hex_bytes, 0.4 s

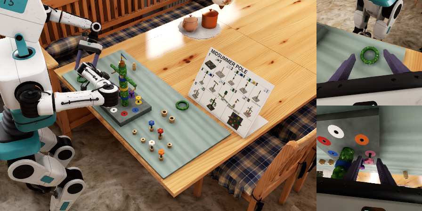R -204 1277 1498, 60 76 25, -41 2 91, 48. L -428 1290 1706, -26 70 -66, -93 0 36, 91. Base. Camera 1351, 0 68 74, 100 0 0

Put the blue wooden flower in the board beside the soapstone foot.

99B73269D7BB7DA7C89FB8008008008008008004AB800800800
